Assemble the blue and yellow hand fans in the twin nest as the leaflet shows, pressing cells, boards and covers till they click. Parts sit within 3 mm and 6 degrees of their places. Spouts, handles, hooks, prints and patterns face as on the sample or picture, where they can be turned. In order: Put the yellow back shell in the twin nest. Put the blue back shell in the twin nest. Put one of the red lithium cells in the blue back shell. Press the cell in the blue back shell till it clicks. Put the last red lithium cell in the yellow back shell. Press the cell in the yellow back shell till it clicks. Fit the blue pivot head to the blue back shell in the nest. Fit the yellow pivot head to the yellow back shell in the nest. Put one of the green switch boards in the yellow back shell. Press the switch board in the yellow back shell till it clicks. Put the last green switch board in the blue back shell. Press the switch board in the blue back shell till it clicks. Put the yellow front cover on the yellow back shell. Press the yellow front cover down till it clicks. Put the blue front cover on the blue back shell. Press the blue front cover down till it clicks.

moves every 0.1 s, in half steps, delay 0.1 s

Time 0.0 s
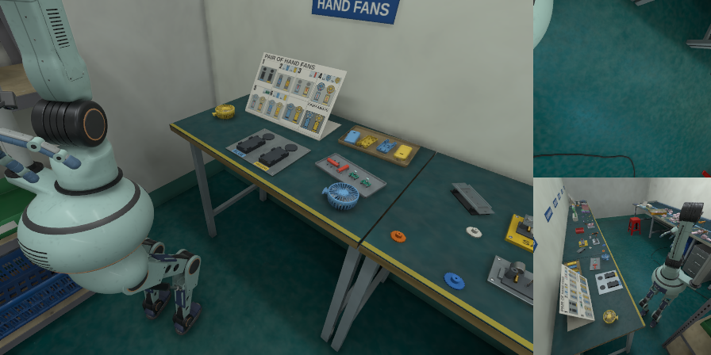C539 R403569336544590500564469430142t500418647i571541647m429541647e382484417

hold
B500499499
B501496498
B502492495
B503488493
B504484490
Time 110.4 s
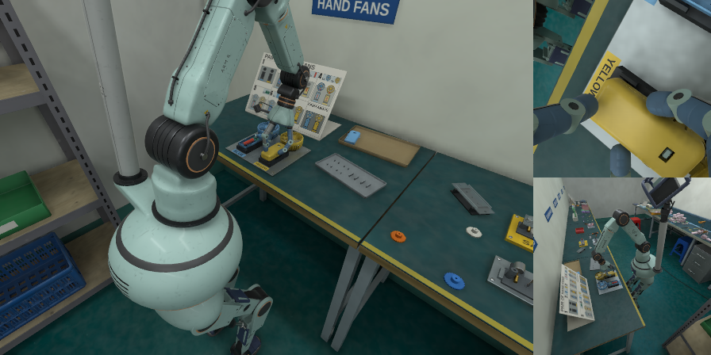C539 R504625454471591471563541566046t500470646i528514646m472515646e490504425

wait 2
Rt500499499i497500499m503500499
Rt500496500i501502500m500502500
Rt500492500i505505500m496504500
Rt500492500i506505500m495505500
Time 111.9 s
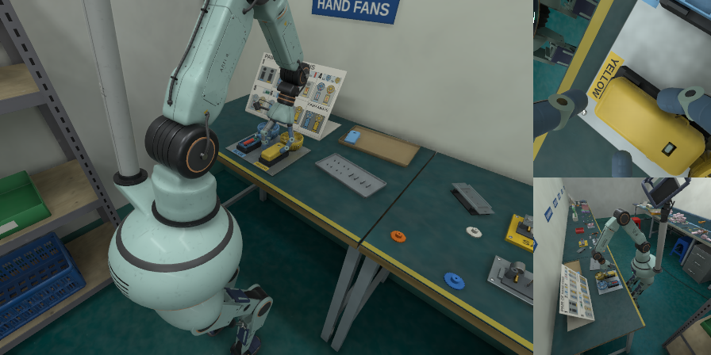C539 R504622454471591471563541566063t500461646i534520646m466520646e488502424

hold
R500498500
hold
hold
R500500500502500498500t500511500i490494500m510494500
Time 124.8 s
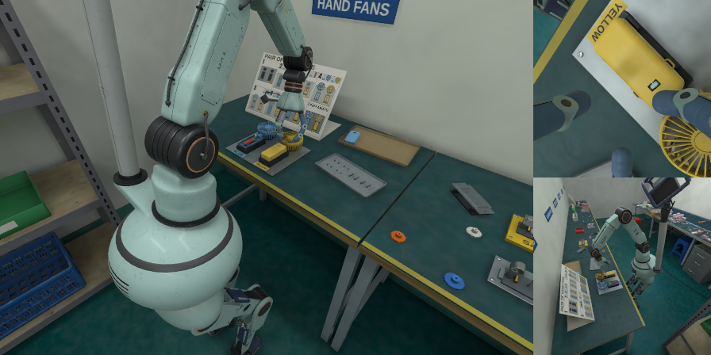C539 R521615458491595471547530583057t500464647i531518646m468518646e488501422

R601506531512462481500
R601508529514460481500
R599508531516460482500
R599508533518458482500
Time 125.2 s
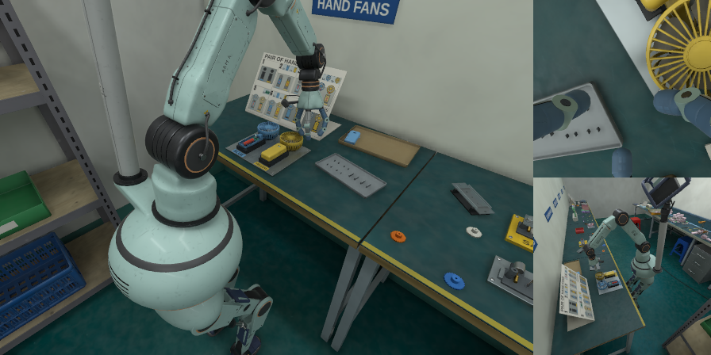C539 R544616465511597481524516596057t500463647i532518647m468518646e493504424

R599508535520456484500
R598508539522456486500
R598510543522458486500
R595510549521460488500
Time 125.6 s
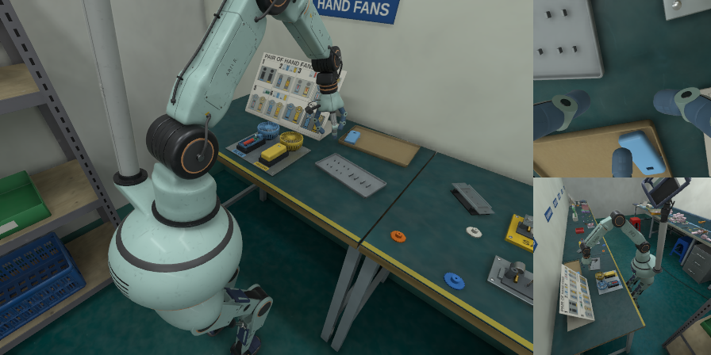C539 R565618474524597501493501600058t500463647i532518647m468519646e500509424

R588510556521462490500
R583512566521464492500
R573514571521466494500
R559522565521468496500
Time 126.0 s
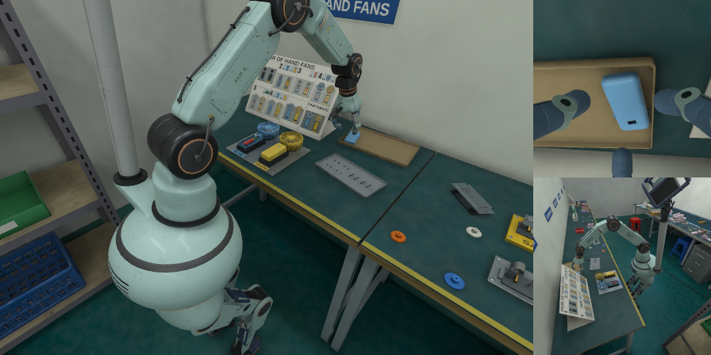C539 R583620489526594521466488593058t500463647i532518647m468519646e509519427

R545530551519472496500
R529530529514476498500
R513526513512482497500
R504514504508490499500
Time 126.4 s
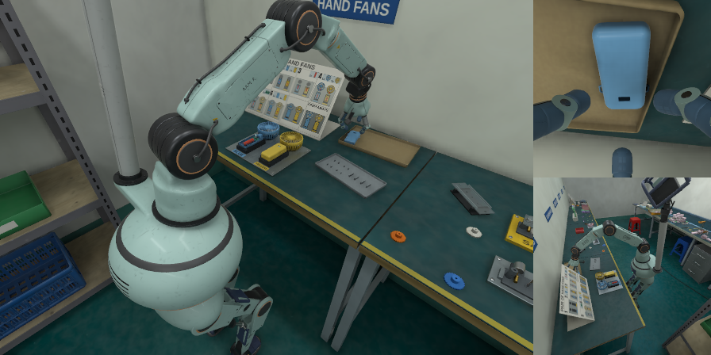C539 R590625496523591535450480584058t500463647i532518647m468519646e516527428

hold
R500502500
hold
hold
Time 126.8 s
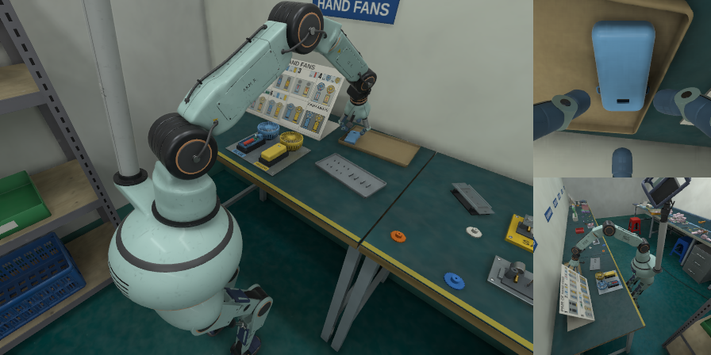C539 R590626497522590537448479583058t500463647i532518647m468518646e516527428

hold
R504510498
R509520495
R513522495
R513516495
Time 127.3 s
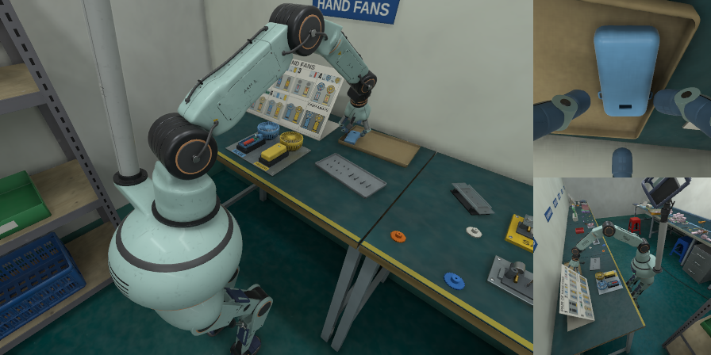C539 R591629496522590537448479583058t500463647i532518647m468518646e518530428

R511508493
R511502491
R506492497
R500488500
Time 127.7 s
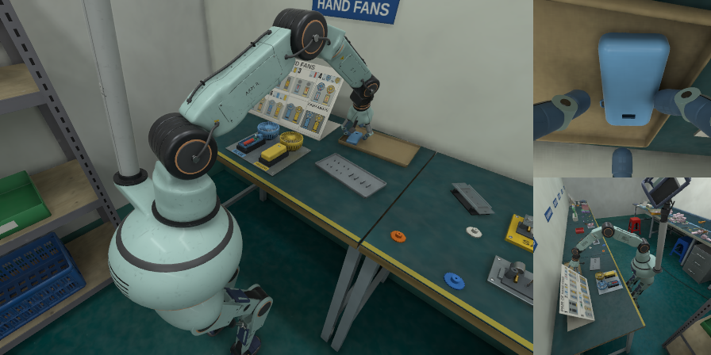C539 R594630495522590537448479583058t500463647i532518647m468518646e519531428

R498490502
hold
hold
hold
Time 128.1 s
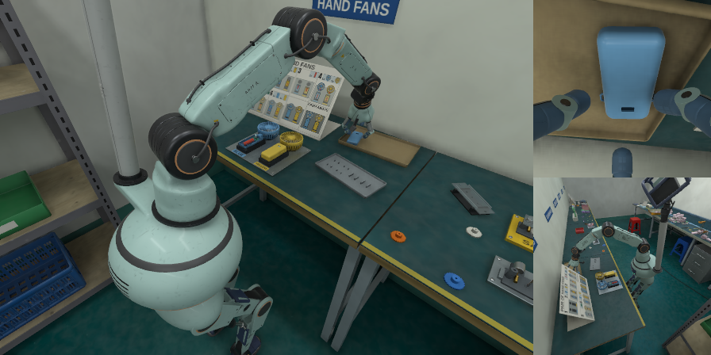C539 R594629495522590537448479583058t500463647i532518647m468518646e519530428

R496508502
R492516503
R492520503500502500500
R496518502
R500512500
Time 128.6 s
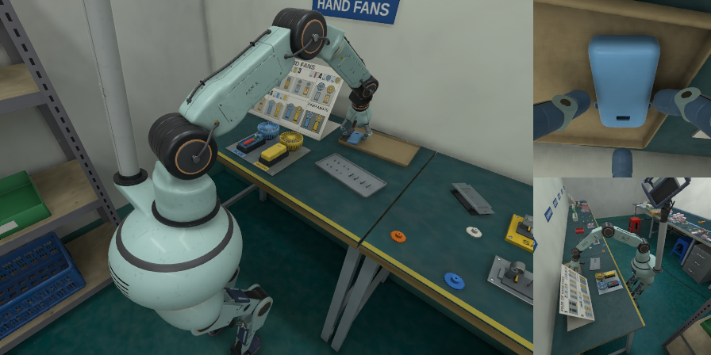C539 R592632495522590537449479583057t500463647i532518647m468518646e519531429

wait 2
Ri502501500
Rt500505500i497498500m504498500
Ri496498500
Rt500505500m504497500
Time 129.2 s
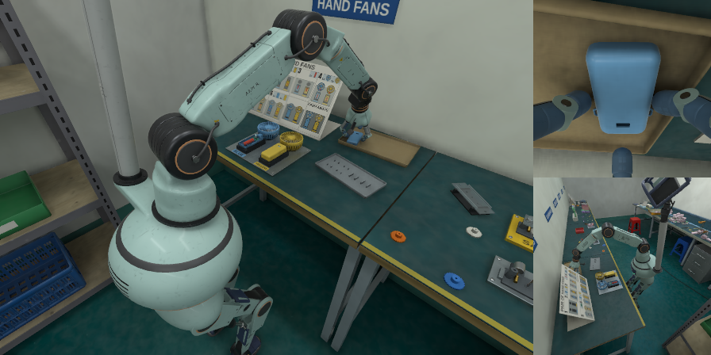C539 R592632495523590537449479583053t500466647i530517646m470518646e519531429

R498502502t500501500i500499500m500499500
Rt500502499i497497499m502498499
Rm502499499
R500500502t500503499m503499499
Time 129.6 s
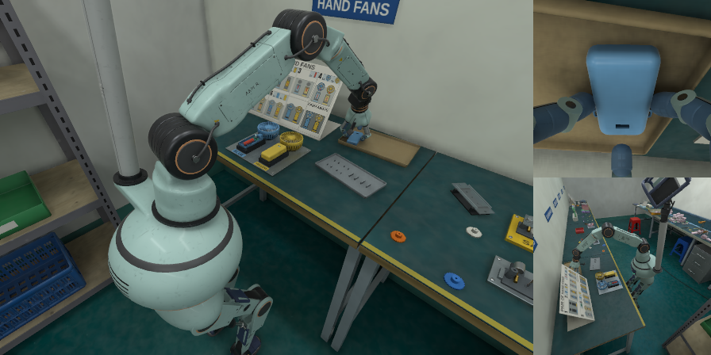C539 R592633495523590537449479583049t500468646i528517646m472515646e519531429

R500492502
R500484502
R500478500
R500480500
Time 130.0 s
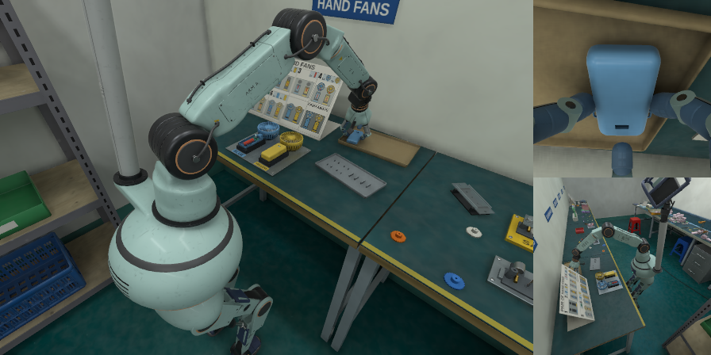C539 R592630496522590537449479583047t500468646i528517646m475515645e518530428

R502488500
R502496500
hold
hold
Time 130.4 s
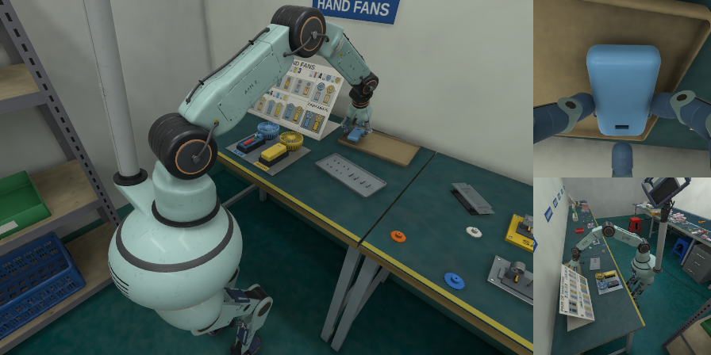C539 R592628495522590537449479583047t500468646i528517646m475515645e518529428

R498490498
R495480493500502500500
R487470476
R473468455500502500500
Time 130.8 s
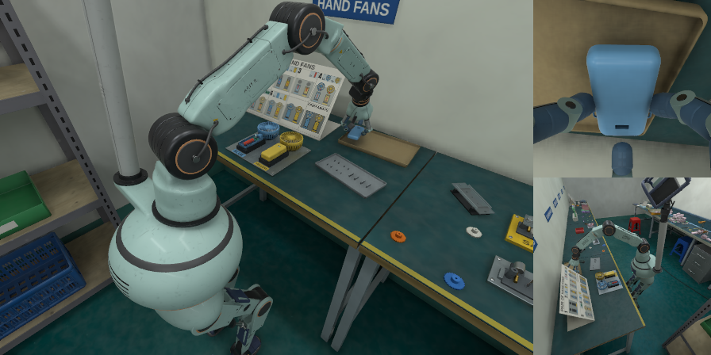C539 R591625493523590537450479584047t500468646i528517646m475515645e516525426

R457472437500504500500
R442480427
R424484441498504500500
R406486459498506500500i498496499
